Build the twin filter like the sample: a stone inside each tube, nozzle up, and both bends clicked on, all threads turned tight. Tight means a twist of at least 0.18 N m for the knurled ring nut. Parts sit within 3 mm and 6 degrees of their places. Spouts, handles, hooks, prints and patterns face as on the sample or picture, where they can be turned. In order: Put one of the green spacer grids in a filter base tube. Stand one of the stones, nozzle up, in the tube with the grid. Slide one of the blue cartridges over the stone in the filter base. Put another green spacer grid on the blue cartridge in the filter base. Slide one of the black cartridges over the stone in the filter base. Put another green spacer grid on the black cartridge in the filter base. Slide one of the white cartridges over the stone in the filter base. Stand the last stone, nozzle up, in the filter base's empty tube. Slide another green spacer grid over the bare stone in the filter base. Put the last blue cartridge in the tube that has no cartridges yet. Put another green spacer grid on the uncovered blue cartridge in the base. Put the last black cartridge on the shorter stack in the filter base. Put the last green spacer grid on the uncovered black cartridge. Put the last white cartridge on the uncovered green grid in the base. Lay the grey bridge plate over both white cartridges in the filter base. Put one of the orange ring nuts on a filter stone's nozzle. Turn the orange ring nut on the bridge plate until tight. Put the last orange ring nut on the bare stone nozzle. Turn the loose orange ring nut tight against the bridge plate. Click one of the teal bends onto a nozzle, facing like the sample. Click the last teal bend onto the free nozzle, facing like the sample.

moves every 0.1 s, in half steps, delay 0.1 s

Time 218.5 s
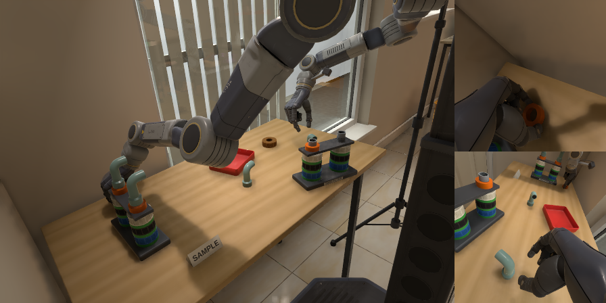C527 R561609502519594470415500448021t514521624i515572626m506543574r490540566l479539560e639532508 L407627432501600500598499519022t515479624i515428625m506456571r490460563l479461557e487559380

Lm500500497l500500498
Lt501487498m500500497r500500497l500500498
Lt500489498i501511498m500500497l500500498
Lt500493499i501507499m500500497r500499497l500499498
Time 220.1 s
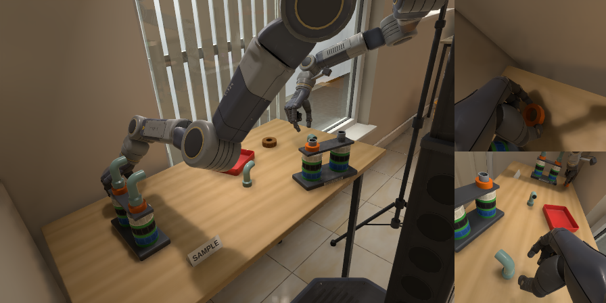C527 R561609502519594470415500448021t514521624i515572626m506543574r490540566l479539560e639532508 L410622433500600500599500514023t515479624i515427625m506455565r490458557l478459552e488561378

L552478516500532500500e523518467
L558482517500534500500r500500501e531520470
L562486519500536500500e533520475
L561488520500536500500t500493499i500507499m500500499r501500500e534518478
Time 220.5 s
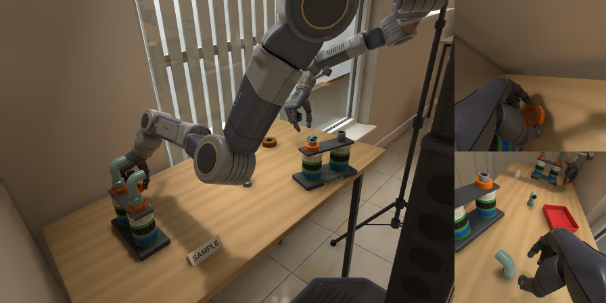C527 R561609502519594470415500448021t514521624i515572626m506543574r490540566l479539560e639532508 L421617437500600500599500490023t515479624i515427625m506455565r490458558l478459552e494565371

L561488520500536500500t500492499r500500499e532516481
L562486519501538498500i501508499e530512482
L562486519501538498500e527510483
L562488519500536500500i501509499e526510485
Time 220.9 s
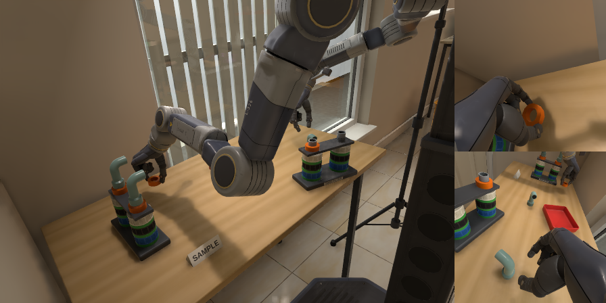C527 R561609502519594470415500448021t514521624i515572626m506543574r490540566l479539560e639532508 L435615442500600500592500462022t515479624i515427625m506455564r490458557l478459552e502569366

L562488519500536500500t501492499m500500499r500499499l500499499e523510488
L563488521500536500500e520506489
L564488519501536498500
L562486519501536498500
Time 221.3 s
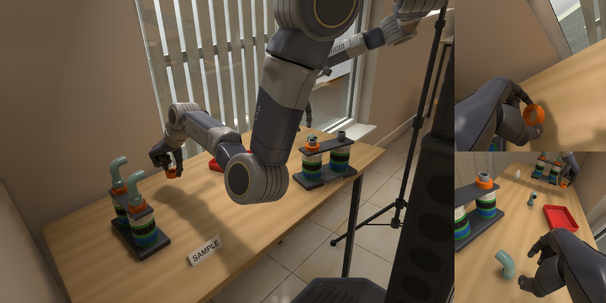C527 R561609502519594470415500448021t514521624i515572626m506543574r490540566l479539560e638532508 L447612446499600500580500441023t515479624i515428626m506455563r490457557l478458551e508571363

L562486519500536500500
L560488518500538500500
L560488518501538498500
L562486519501536498500e491496491
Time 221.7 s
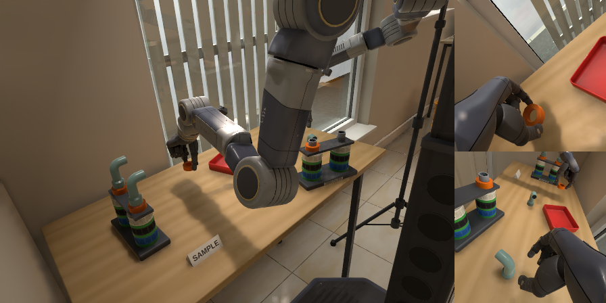C527 R562609502519594470415500448021t514521624i515572626m506543574r490540566l479539560e638532508 L462609451500600500557500418023t515479624i515428626m506455563r490457556l478458551e512572361

L562486519500536500500
L560488518500536500500
L560488518500536500500
L562486519498536499500
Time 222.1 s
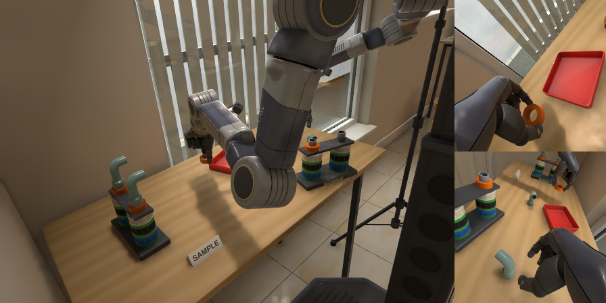C527 R561609502519594470415500448021t514521624i515572626m506543574r490540566l479539560e638532508 L474607455500600500536500407023t515479624i515428626m506455563r490457556l478458551e511571360

L563486517499536497500
L562486514501536498500
L561486510500538500500
L564488504500538500500e475488502
